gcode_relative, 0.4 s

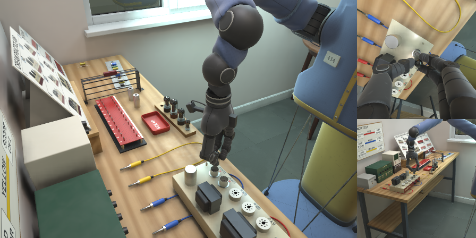R 727 83 129, -5 -1 -100, -86 -51 5, 7, tips 0 -14 175, 15 15 177, -15 14 177. Base. Camera 1053 537 632, -35 -75 -57, -90 43 -1

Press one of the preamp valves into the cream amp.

G91 G1 X0.6 Y0.8 Z-21.5 A0.0 B0.2 C0.0 S0.0
